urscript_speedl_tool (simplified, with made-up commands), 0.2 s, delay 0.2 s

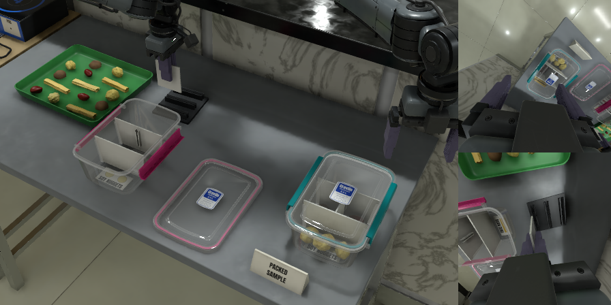R -147 838 1177, 1 100 0, 49 -1 87, 6. L 334 678 728, 0 100 0, -100 0 8, 94. Base. Camera 1778, 0 69 73, 100 -1 0

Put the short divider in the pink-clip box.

right: speedl(in_tool([-0.042, -0.112, -0.005, 0.04, -0.08, 1.66]), a=5)
right: rq_move(255)
left: speedl(in_tool([0.000, 0.000, 0.000, 0.00, 0.00, 0.00]), a=5)
left: rq_move(0)
set_base([0.000, 0.000, 0.00])
